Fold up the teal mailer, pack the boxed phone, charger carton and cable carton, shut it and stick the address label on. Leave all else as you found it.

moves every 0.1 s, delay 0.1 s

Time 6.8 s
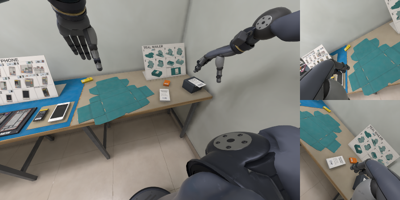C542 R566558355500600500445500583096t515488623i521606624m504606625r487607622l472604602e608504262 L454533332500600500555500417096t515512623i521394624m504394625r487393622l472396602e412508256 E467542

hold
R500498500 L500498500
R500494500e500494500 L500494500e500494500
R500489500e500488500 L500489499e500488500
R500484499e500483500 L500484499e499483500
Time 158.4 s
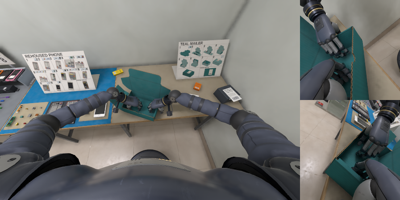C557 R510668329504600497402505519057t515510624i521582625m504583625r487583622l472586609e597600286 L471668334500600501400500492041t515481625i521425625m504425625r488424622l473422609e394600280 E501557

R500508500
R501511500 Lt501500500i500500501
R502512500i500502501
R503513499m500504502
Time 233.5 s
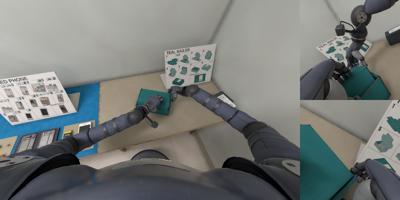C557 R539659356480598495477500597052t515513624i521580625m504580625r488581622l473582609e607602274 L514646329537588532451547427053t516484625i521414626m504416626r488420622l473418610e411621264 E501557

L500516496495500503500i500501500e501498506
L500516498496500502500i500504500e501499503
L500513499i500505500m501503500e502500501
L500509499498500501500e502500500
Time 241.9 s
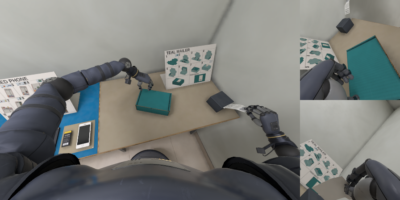C557 R632626312489549587479414546000t515543623i521554625m505554625r487548621l473552609e612596195 L491640360499600499400499494036t515479624i521428626m504428626r488427622l473425609e412577308 E501557

R451497511500506500500
R470498507
R490500502
R500501500
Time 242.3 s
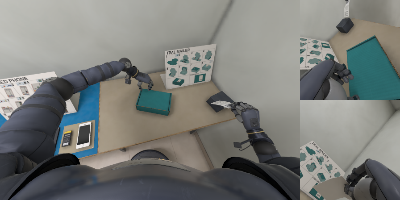C557 R614624316496549587482414547000t516543623i521554625m505554625r487548621l473552609e602603190 L491640360500600499400500494036t515479624i521428626m504428626r488427622l473425609e412577308 E501557

hold
hold
hold
R499500500
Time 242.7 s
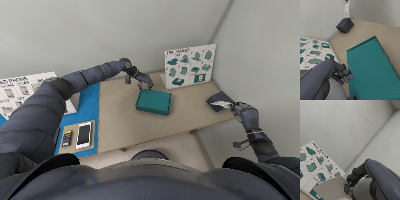C557 R613624316496549587482414547000t516543623i521554625m505554625r487548621l473552609e602603190 L491640360499600499400499494036t515479624i521428626m504428626r488427622l473425609e411577308 E501557

hold
hold
hold
R477501506500504500500t500508497m500496499
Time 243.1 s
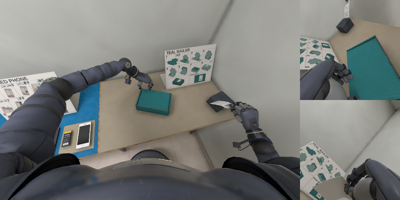C557 R613624316496548587482414547000t516543623i521554625m505554625r487548621l473552609e602603190 L491640360499600499400499494036t515479624i521428626m504428626r488427622l473425609e412577308 E501557

R454501511500508500500
R445500513501509499500
R446500514501509499500
R447501514500509500500
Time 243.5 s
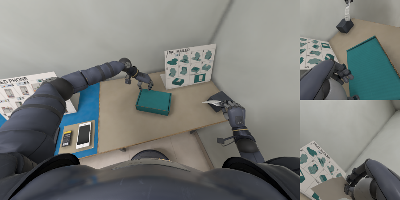C557 R598625320504548588486413548000t515542623i521554625m505553625r487548621l473552609e589611190 L491640360499600499400499494036t515479624i521428626m504428626r488427622l473425609e412577308 E501557

R452501512500508500500
R470500507
R490499503500501500500
hold
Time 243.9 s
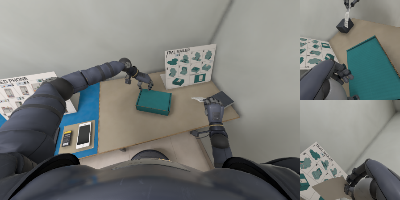C557 R580625325514548587491413549000t515542623i521554625m505553625r487548621l473552609e567621193 L491640360499600499400499494036t515479624i521428626m504428626r488427622l473425609e412577308 E501557

hold
hold
hold
hold
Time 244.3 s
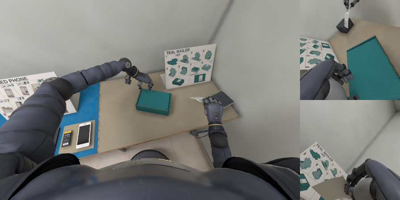C557 R579625325514548587492413549000t515542623i521554625m505553625r487548621l473552609e567621193 L491640360499600499400499494036t515479624i521428626m504428626r488427622l473425609e411577308 E501557

Re505498499
hold
Rt499509497i499493497m500496498l500499500e508498499
hold
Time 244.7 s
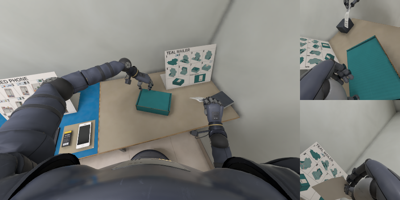C557 R579625325514548587491413549000t515542623i521554625m505553625r487548621l473552609e568621193 L491640360500600499400499494036t515479624i521428626m504428626r488427622l473425609e412577308 E501557

Re509498499
hold
Re510497499
hold
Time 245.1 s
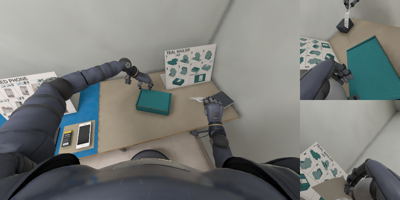C557 R579625325514548587491413549000t515542624i521553625m504553625r487548621l473551609e572620192 L491640360500600499400499494036t515479624i521428626m504428626r488427622l473425609e412577308 E501557

Re511497499
Re513496500
Re514496500
Re515495500
